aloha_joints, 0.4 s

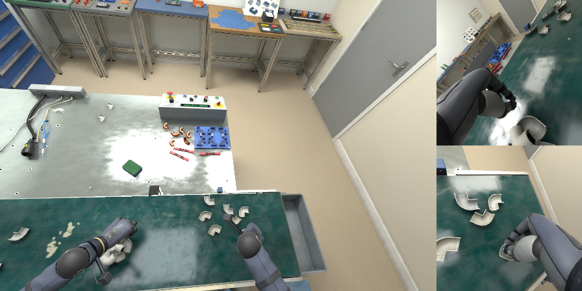R joints 70 58 -76 85 56 -82 79, 582 -414 194, -16 17 -97, 61 -76 -23, 0, tips 15 42 125, 16 54 126, 7 44 68, -10 41 61, -22 40 55. L joints 47 25 -55 90 42 -51 13, 620 25 174, 17 -15 -97, -76 61 -22, 0, tips 15 -39 124, 18 -50 125, 7 -44 69, -10 -41 61, -21 -40 55. Torso joints 761. Base. Camera 492 -205 1011, 55 -13 -83, -4 -99 13
[0.825, 0.438, -0.959, 1.564, 0.737, -0.894, 0.218, 0.00, 0.015, -0.039, 0.124, 0.018, -0.050, 0.125, 0.007, -0.044, 0.069, -0.010, -0.041, 0.061, -0.021, -0.040, 0.055, 1.223, 1.016, -1.331, 1.486, 0.984, -1.428, 1.387, 0.00, 0.015, 0.042, 0.125, 0.016, 0.054, 0.126, 0.007, 0.044, 0.068, -0.010, 0.041, 0.061, -0.022, 0.040, 0.055, 0.761, 0.000, 0.000, 0.000]

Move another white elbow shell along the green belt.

[0.824, 0.440, -0.958, 1.565, 0.737, -0.893, 0.219, 0.00, 0.015, -0.043, 0.123, 0.018, -0.048, 0.125, 0.007, -0.044, 0.069, -0.010, -0.041, 0.061, -0.021, -0.040, 0.055, 1.231, 0.906, -1.274, 1.026, 0.963, -1.507, 1.574, 0.00, 0.016, 0.047, 0.123, 0.017, 0.050, 0.125, 0.006, 0.044, 0.069, -0.010, 0.041, 0.061, -0.021, 0.040, 0.056, 0.761, 0.000, 0.000, 0.000]
